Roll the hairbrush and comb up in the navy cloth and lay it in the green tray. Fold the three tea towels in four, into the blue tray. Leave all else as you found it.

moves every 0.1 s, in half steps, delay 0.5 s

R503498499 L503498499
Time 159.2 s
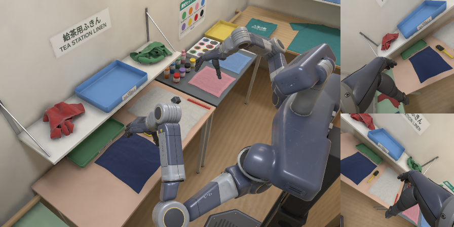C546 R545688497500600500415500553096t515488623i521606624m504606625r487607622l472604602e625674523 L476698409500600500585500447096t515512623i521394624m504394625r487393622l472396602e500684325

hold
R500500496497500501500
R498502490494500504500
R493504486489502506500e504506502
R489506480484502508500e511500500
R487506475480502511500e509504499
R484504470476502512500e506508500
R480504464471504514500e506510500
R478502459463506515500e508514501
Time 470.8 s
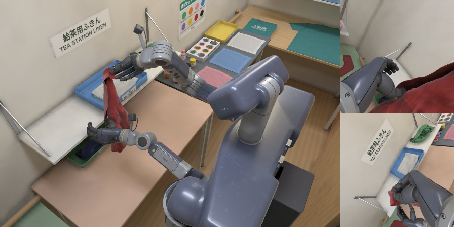C546 R446651452410541484505546589000t514538625i522551626m504552626r487547622l472549609e525680465 L425706435446521582584509553055t515488624i521418625m504418625r488417622l472416609e537721365

hold
L503500497t500499500i500502500m500501500r500502500l500502500
L504500500t500495500i500505500m500505500r500505500l500505500
L504500500r500505500l500505500
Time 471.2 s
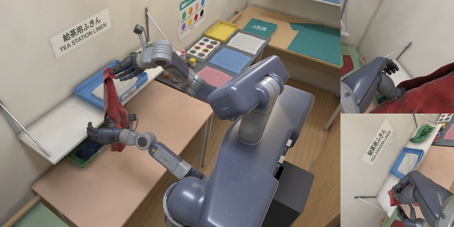C546 R446651452410541484505546589000t514538625i522551626m504552626r487547622l472549609e525680465 L425706435446521582584509553055t515488624i521418625m504418625r488417622l472416609e537721365

L505498498t500495500i500505500m500505500r500505500l500505500
L507498499t500496500i500504500m500505500r500505500l500505500
Lt500496500i500504500m500504500r500505500l500505500
L504500500t500497500i500504500m500504500r500505500l500505500
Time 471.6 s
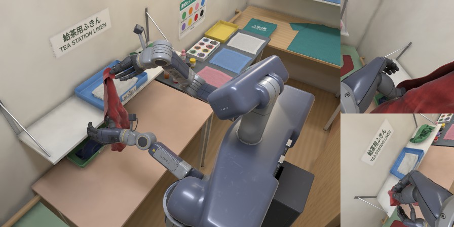C546 R446651452410541484505546589000t514538625i522551626m504552626r487547622l472549609e525680465 L425706435446521582584509553052t515487624i521421625m504420625r488419622l472418609e537721365

L506500500t500497500i500504500m500504500r500505500l500505500
Lt500497500i500504500m500504500r500505500l500505500
L505498498501500498500t500496500i500504500m500504500r500506500l500505500
L507500499t500496500i500504500m500504500r500506500l500505500
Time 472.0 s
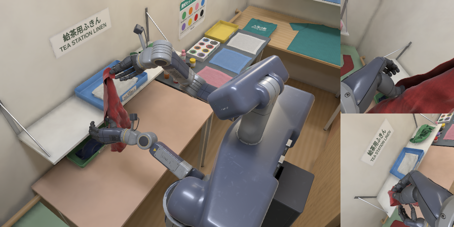C546 R446651452410541484505546589000t514538625i522551626m504552626r487547622l472549609e525680465 L426706436446521582584509553039t515480624i521427625m504427625r488427622l472426609e537722364

L507500499t500496500i500504500m500504500r500506500l500505500
L504500500t500496500i500504500m500504500r500506500l501505500
L504498500t500496500i500504500m500504500r500506500l501505500
L505498498t499496500i500504500m500504500r500506500l500505500
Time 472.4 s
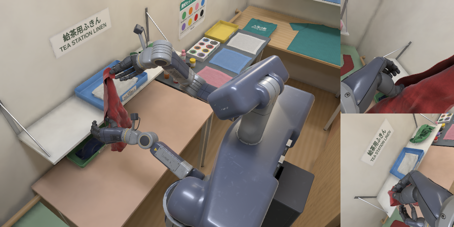C546 R446651452410541484505546589000t514538625i522551626m504552626r487547622l472549609e525680465 L427706436446521582584508553031t515477624i521431625m504431625r488432622l472431609e537721364

L505498498t499496500i500504500m500504500r500506500l500505500
L505500498t500496500i500504500m500504500r500506500l500505500
L504500500t500496500i501504500m500505500r500506500l500505500
Lt500495500i501504500m500505500r500506499l500505500
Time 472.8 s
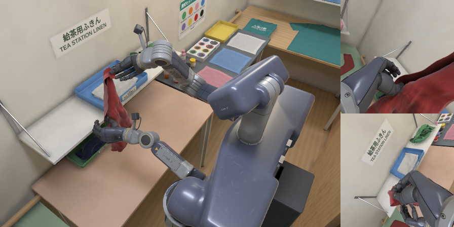C546 R446651452410541484505546589000t514538625i522551626m504552626r487547622l472549609e525680465 L428706437447521582584508553020t516472624i521437625m504437625r488441622l473439609e538721364

L502498496t500495500i500504500m500505500r500505499l500505500
Lt500495500i500504500m500505500l500505500
L502498496t500495500i500504500m500505500
Lt500495500i500505500m500505500
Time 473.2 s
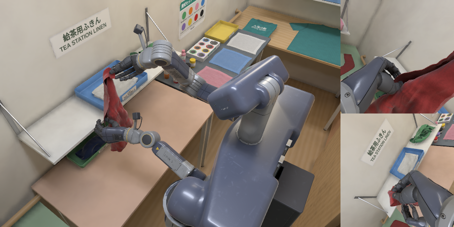C546 R446651452410541484505546589000t514538625i522551626m504552626r487547622l472549609e525680465 L429707437447521582584508553010t515467624i521442625m504442625r488449622l472445609e538722364

Lt500495500i500505500m500505500
Lt500493500i500506499m500505500
Lt501490497i499506498m500503498
Lt502478492i498512495m500507496
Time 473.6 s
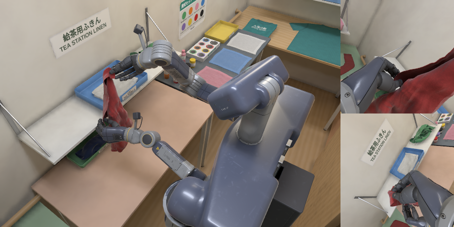C546 R446651452410541484505546589000t514538625i522551626m504552626r487547622l472549609e525680465 L429706437446521582584508553000t515462624i521446625m504448625r488453621l472450609e538722364

Lt503468486i498518493m501511494
Lt504466484i498519492m501512494
hold
hold
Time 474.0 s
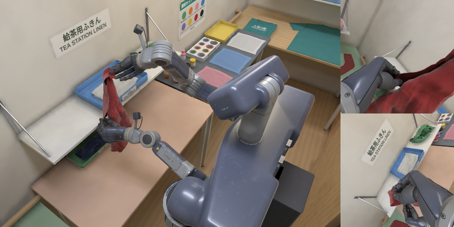C546 R446651452410541484505546589000t514538625i522551626m504552626r487547622l472549609e525680465 L429706437446521582584508553000t515463626i522447626m504449627r488453621l472451609e538722364

hold
hold
hold
hold
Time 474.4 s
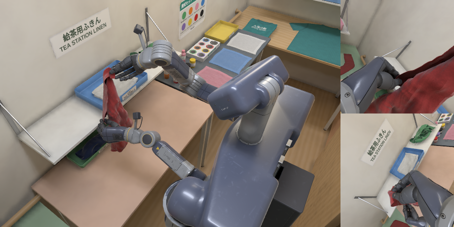C546 R446651452410541484505546589000t514538625i522551626m504552626r487547622l472549609e525680465 L429706437446521582584508553000t514461625i521448626m501450626r488453621l472451609e538722364

hold
hold
hold
hold
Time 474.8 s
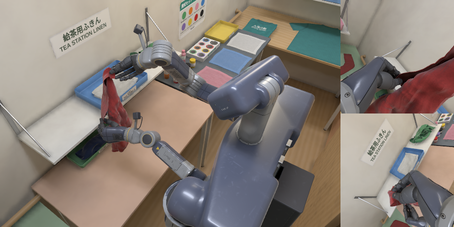C546 R446651452410541484505546589000t514538625i522551626m504552626r487547622l472549609e525680465 L429706437446521582584508553000t515461625i522448626m502451626r488453621l472451609e538722364

hold
hold
hold
hold
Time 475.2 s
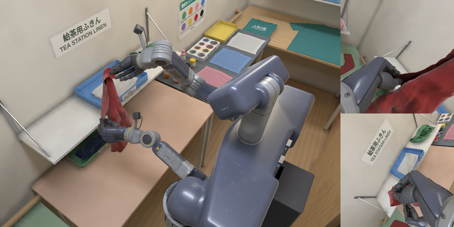C546 R446651452410541484505546589000t514538625i522551626m504552626r487547622l472549609e525680465 L429706437446521582584508553000t515461625i522448626m502451626r488453621l472451609e538722364

R504506495502500501500 L505502487499502502500
R507516494504498500500 L509506473497502503500
R511526494505496498500 L512508460494504504500
R516534493508496497500 L514510451491504505500
R516538493508496497500 L515512448491504507500
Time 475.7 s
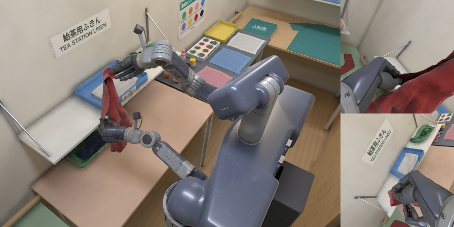C546 R446651452410541484505546589000t514538625i522551626m504552626r487547622l472549609e525680465 L429706437446521582584508553000t515461625i522448626m502451626r488453621l472451609e538722364

R514538493508496497500 L517512449491506507500
R514538493510496498500e527530509 L515510448491506507500e492534436
R515540495510496498500e529530508 L515510448491506507500
R515540495508494497500e528532505 L515512448491506507500
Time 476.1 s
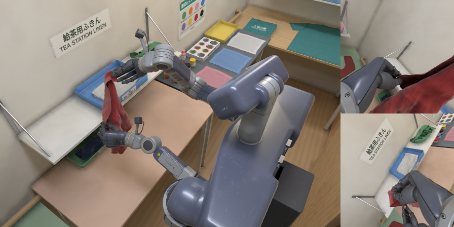C546 R448657451411543483503542591000t514538625i522551626m504552626r487547622l472549609e527685466 L431708430448523582585513550000t515461625i522448626m502451626r488453621l472451609e540726357

R516540493508494497500e527532503 L517512449488506508500
R518540494510494498500e530534501 L515510448488506508500
R518540494512494496500e532530502 L514506450488508508500
R517540496513494495500e533528503 L512504455487508510500
